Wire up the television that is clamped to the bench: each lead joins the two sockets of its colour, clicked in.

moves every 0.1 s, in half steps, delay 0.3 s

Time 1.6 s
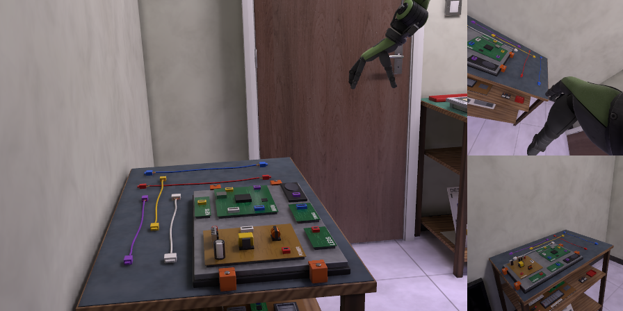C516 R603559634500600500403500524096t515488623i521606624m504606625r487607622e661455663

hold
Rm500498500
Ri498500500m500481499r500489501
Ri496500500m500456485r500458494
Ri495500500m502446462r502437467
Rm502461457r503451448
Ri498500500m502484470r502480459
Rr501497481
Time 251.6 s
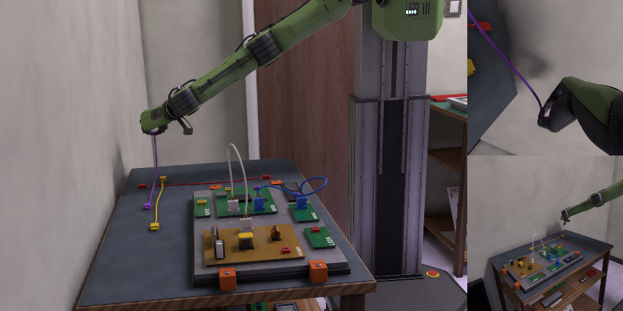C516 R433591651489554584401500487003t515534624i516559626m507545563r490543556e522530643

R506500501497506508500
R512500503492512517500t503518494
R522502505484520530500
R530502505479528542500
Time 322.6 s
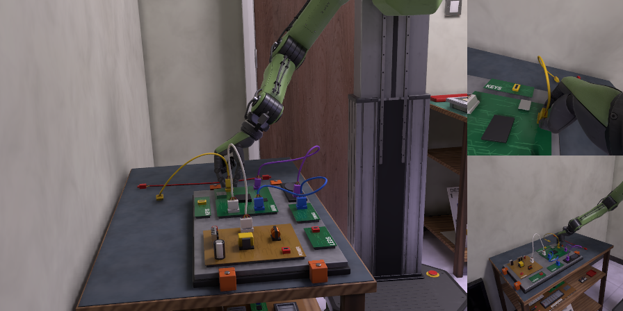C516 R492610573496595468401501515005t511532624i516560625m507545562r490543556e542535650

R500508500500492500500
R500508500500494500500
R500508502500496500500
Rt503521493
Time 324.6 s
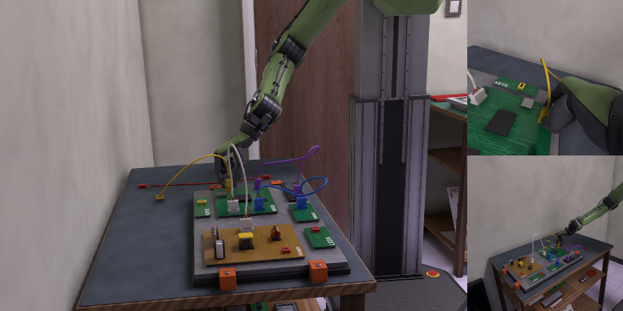C516 R493611573498595467400499502003t509535623i516561626m507545562r490543556e541535652

R496520504
hold
hold
hold
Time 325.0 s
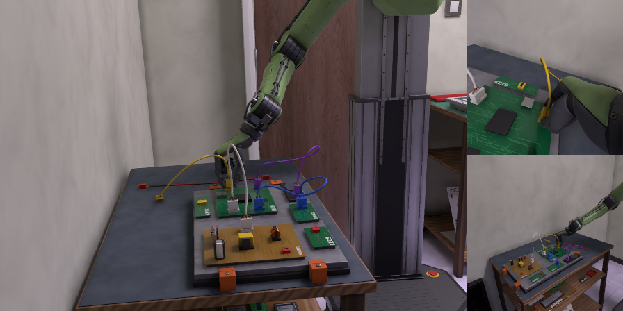C516 R493611573498595468400499501003t510535623i516561626m507545562r490543556e541535651

hold
hold
R496518502502504498500t510538481i508460477
R498516500502512496500
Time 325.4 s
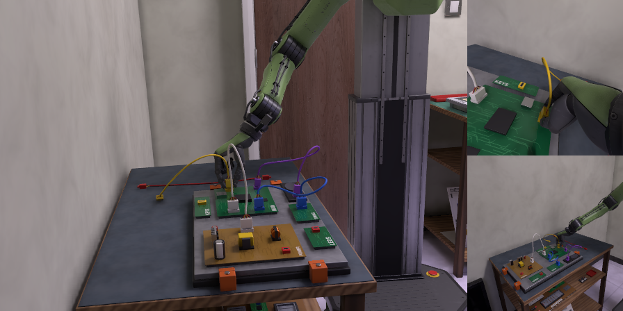C516 R493611573498595468400499501003t510535623i516561626m507545562r490543556e541535651

R498514500503518494500t510537481i508461478
R498512500502518496500
R498510502502512496500
hold
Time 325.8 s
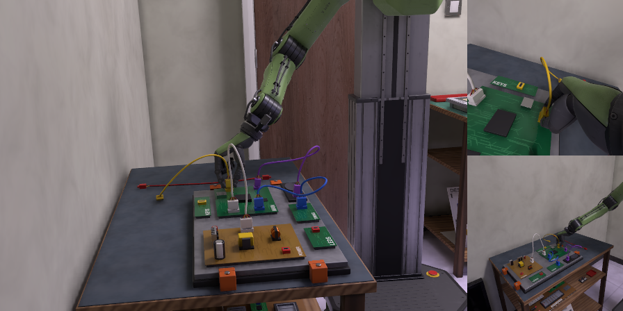C516 R493611573498595469400500508003t509535623i516561626m507545562r490543556e542535649

R498510504502504498500t511536482
R500510504502506498500
R498512504500500500500
R496512504500490502500i507462479
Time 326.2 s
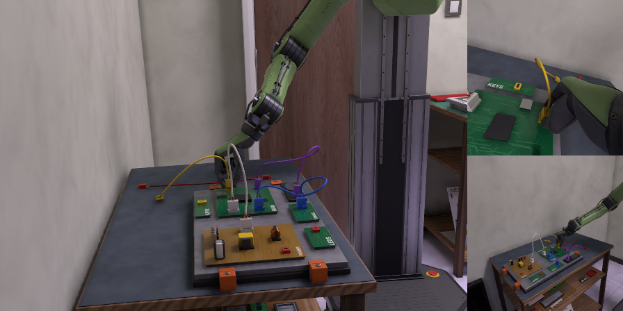C516 R493611573497595470401501514003t508535623i516561626m507545562r490543556e542535648

R498512504
R498512502500500498500
hold
R498512502502502498500
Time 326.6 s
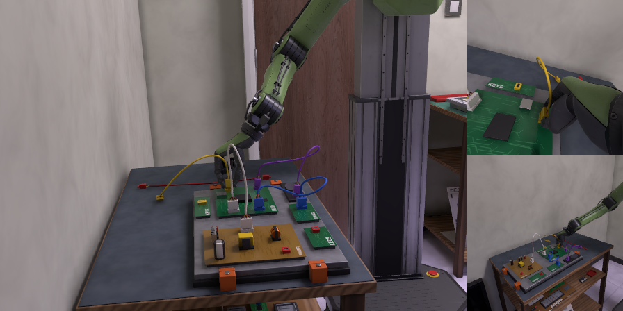C516 R493611573497595469401501511003t509535623i517561626m507545562r490543556e542535649

hold
hold
R498512502500498500500t511533485i506465482
R498512502500494500500t510531486i505467483
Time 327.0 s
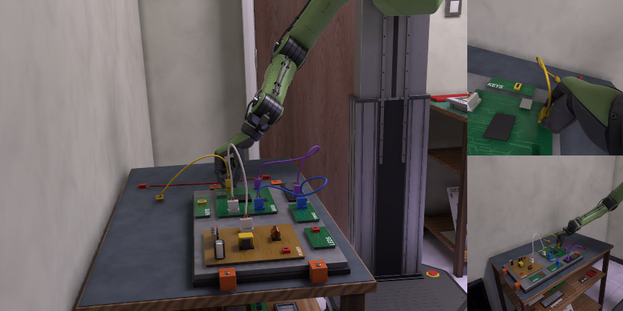C516 R493611573497595470401501513003t509535623i517561626m507545562r490543556e542535648

R498510504500490502500t510529487i505468484
R498510504502486502500t510528488i505469486
R498510504502482502500i505470486
R498510504500478504500t508527489i504471487
R498510504500478504500i505471487
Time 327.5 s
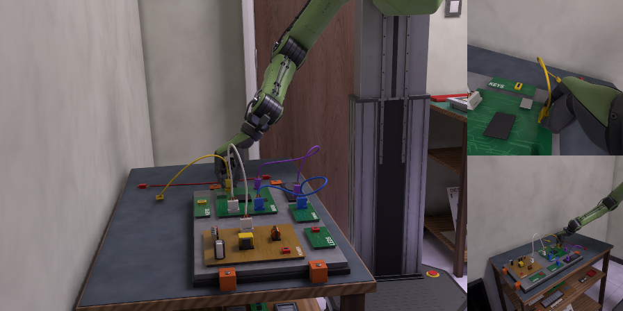C516 R493611573497595469400500510003t509535623i517561626m507545562r490543556e542535649

R498510504500478504500
R498510502500478504500t505526489
R498510502500482502500
hold
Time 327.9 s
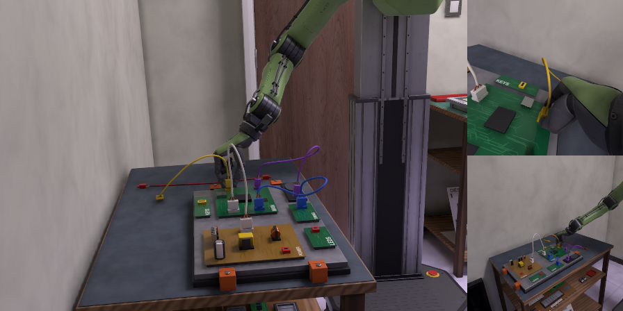C516 R493611573499595468400497496004t512534624i517561626m507545562r490543556e540534653

R498512502502504498500t502526490
R498512500502510498500
hold
R500512500502502498500
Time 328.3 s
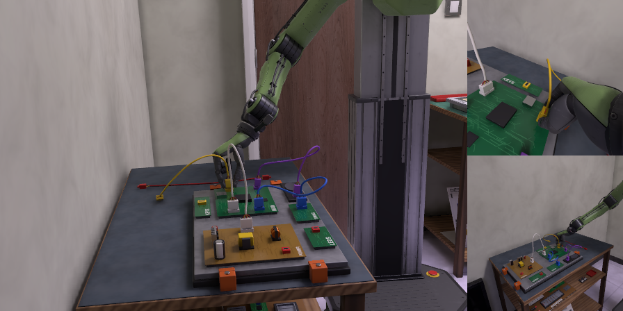C516 R493611574500595468401495485004t514534624i516561626m507545562r490543556e539533655

hold
R498512502
R498510502502502498500t503534484i506465482
R498510502502508498500t504538481i507461478
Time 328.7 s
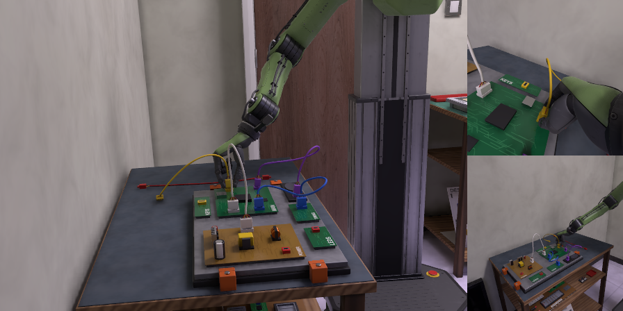C516 R493611573499595468401496490004t513534624i516561626m507545562r490543556e540534654

R498510502502514496500
R500512502502516496500
R498514502502512496500
R498514502502500498500
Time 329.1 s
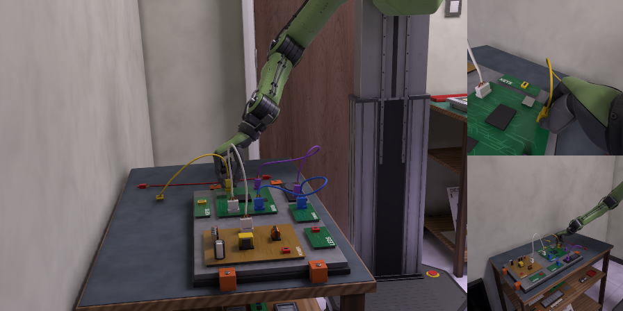C516 R493611573499595469400497493004t512534623i516561626m507545562r490543556e540534653

R498516504502494500500
R498518504502500498500
R498518504504506496500
R498520504504496498500t509537481
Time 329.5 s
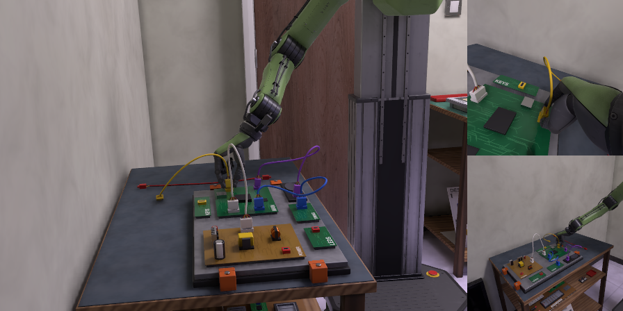C516 R493611573499595469400498498003t510535623i517561626m507545562r490543556e541535652

R498522504502488500500
R496522504502494498500
R496522504504502498500
hold
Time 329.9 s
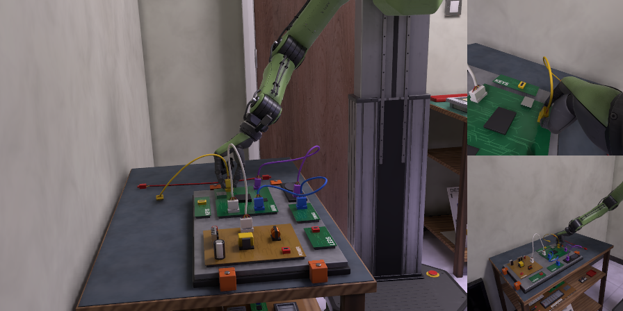C516 R493611573498595470400498499003t510535623i517561626m507545562r490543556e541535651

R498522502502502498500
hold
R496520504502500498500
R496518504502498498500
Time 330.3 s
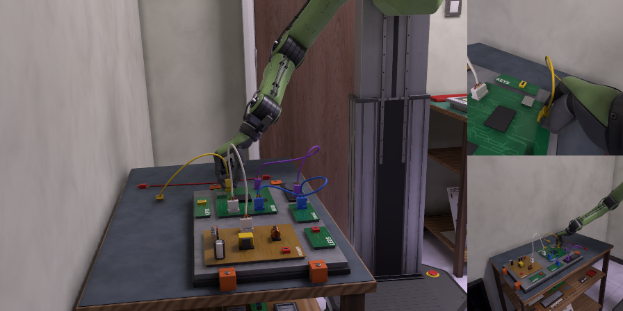C516 R493612573499595470400498497003t511535623i517561626m507545562r490543556e541535651

R496516504502496500500
R496514504500492500500
R496512504500488502500
R498510502502484502500
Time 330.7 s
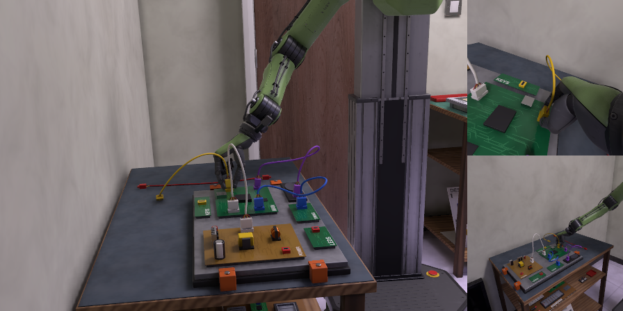C516 R493612573499595470400498498003t511535623i517561626m507545562r490543556e541535651

R496510502502480504500
R496508502500482504500
R498508502500486502500
hold
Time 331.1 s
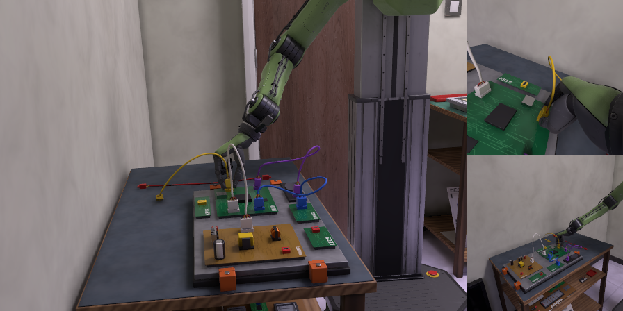C516 R493611573499595469401496489003t512535623i516561626m507545562r490543556e540534654

hold
R498488500502498502500
R500466504507498507500t504533485i506465482
R497440528526494519500t505529488i505468485
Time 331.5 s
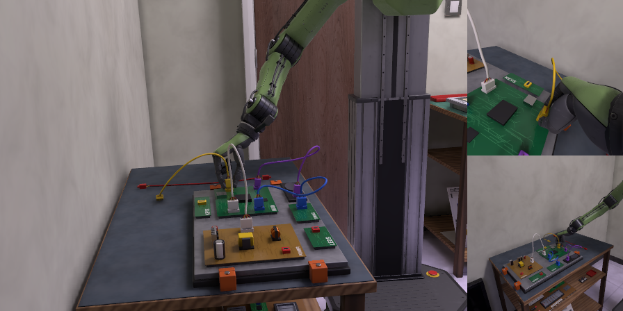C516 R493611574500595469402494481004t513534623i516561626m507545562r490543556e539533655

R500424556547486530500t508526490i505471487
R499430582563484533500t510525491i504474489
R494448600571488530500t510524491i504476490
R482472607570498524500t509524492i504478491
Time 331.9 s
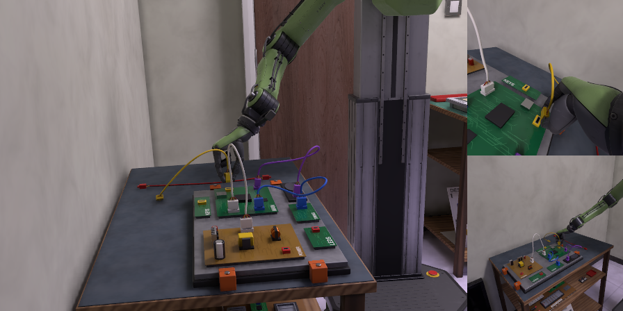C516 R492603578492598480403488478003t508534623i516560626m507545562r490543556e533528661

R471490611564504518500t508523492
R459504612557512513500t507522492i503479491
R451510611553516510500
R441516606545518507500
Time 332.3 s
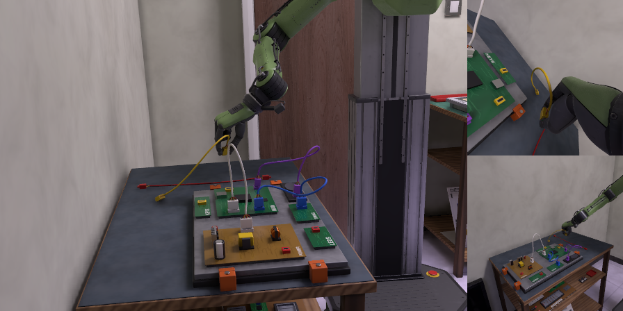C516 R489594600474593526408484465005t511533624i516560626m507545562r490543556e529522665

R434518601540518505500t504522492i503480492
R424516600536516504500
R425510594530514501500
R439504573522512503500t505521493
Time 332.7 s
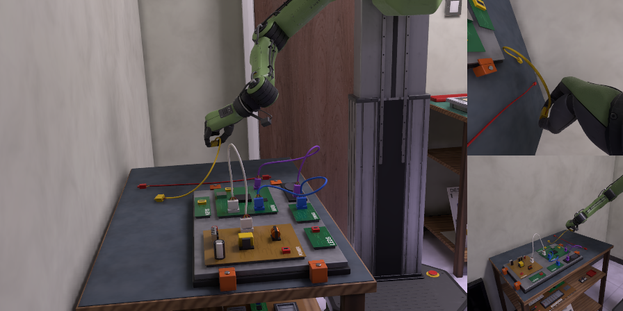C516 R478595623474577559405490470005t512533624i516560626m507545562r490543556e530523665

R460500550514508502500
R481498524
hold
hold
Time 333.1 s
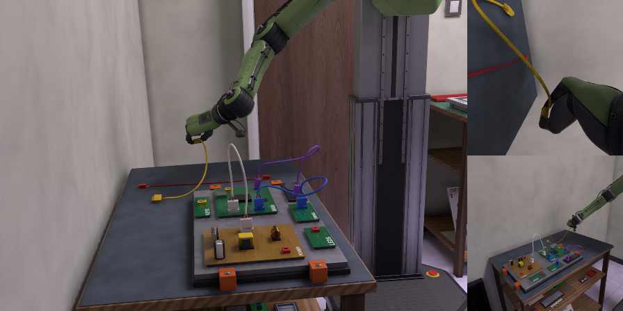C516 R465597642480563575402494479005t511533624i515560626m507545562r490543556e530523663

hold
hold
hold
hold
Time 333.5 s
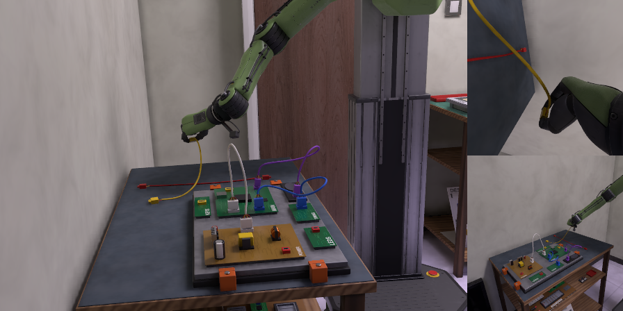C516 R463597643480562576402494479005t511532624i515560626m507545562r490543556e529523663

hold
hold
hold
R500502500
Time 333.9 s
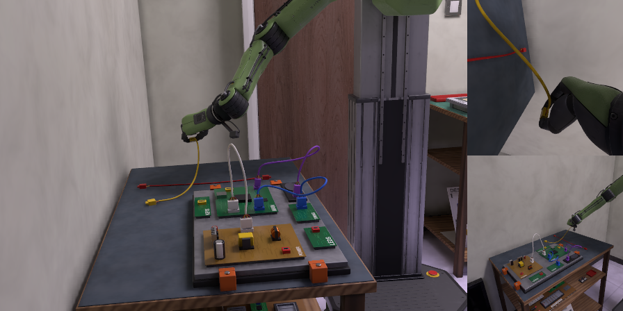C516 R463597643480562576402494479005t511532624i515560626m507545562r490543556e529523663

R500512500e500514498
R500530500e500532500
R500546500e500546498
R500556498e502552496
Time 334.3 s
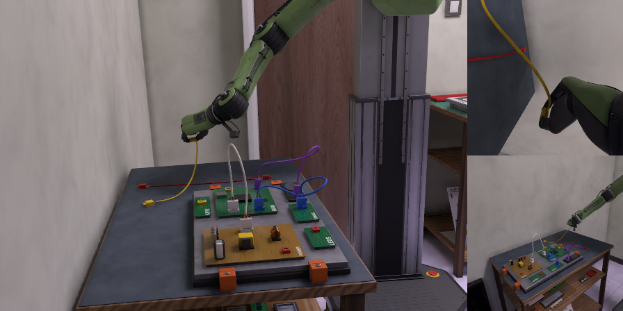C516 R463597643480562576402494479005t511532624i515560626m507545562r490543556e529524663

R500558498e505552494
R502554500e502550496
R502550500e502548498
R500548500t504522493i504481493e500548498
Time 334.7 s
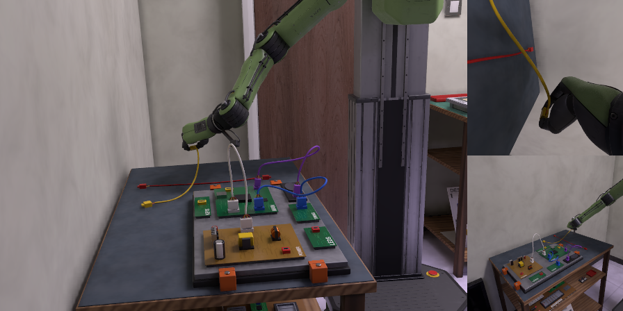C516 R463605644480562576402495479005t511532624i515560626m507545562r490543556e529531663

R500548498e500548498
R500542498e498544500
R500528498e498536502
R500512500t507521492
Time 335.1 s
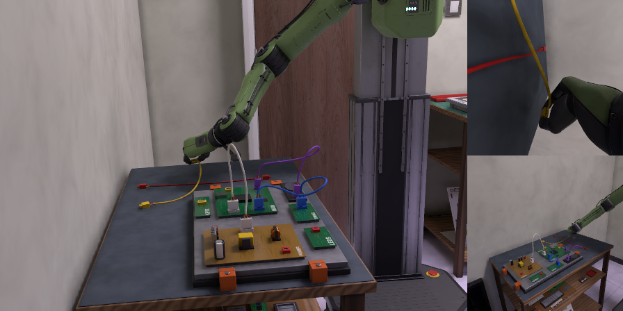C516 R463617644481563575402495479005t511533624i517560626m507545562r490543556e530544662

hold
R500506500500500498500
R500506500
hold
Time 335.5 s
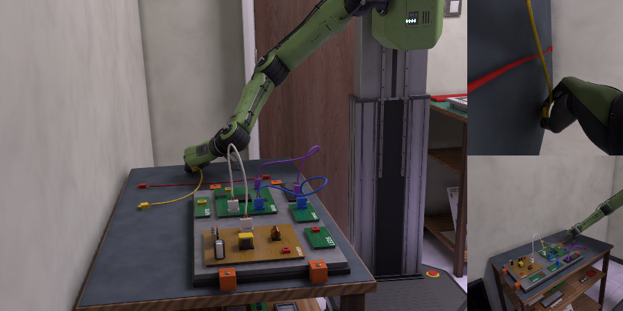C516 R464621643480562576402494479004t509534624i518560626m507545562r490543556e529548663

Rt509521493
R498500500500500500500
hold
hold
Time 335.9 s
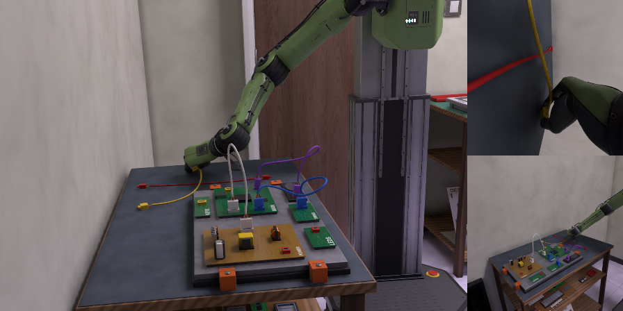C516 R464621643480562576402494479003t509534624i519560626m507545562r490543556e529548663

hold
hold
R500502500t506515495i499486495
R502504500t502504499i500496499
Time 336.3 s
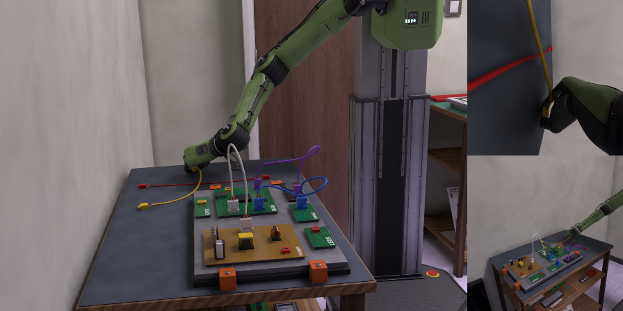C516 R463621643480562576402494479004t510534624i519560626m507545562r490543556e529548663

R502506500t500499500i501501500
Rt499498500i501502500
Rt500497500i501503500
Rt501496500i501504500m500500501
